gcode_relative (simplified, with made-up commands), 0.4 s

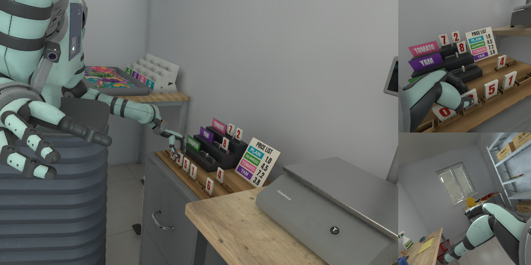R 172 -596 1139, 87 -43 -23, -40 -90 16, 81, tips 13 -10 103, 18 89 104, 3 90 105. L 421 216 765, 18 -52 -84, -94 -33 0, 4, tips 13 -31 104, 18 -48 105, 3 -47 106. Base. Camera 216 -908 1276, 22 92 -34, 97 -19 11

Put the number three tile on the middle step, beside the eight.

T2 G91 G1 X0.3 Y0.4 Z7.6 A0.0 B0.0 C0.0 S0.0
T2 M100 (thumb) 1.0 -3.5 -1.0
T2 M100 (index) 0.0 2.6 -1.0
T2 M100 (middle) -0.4 3.2 -1.1
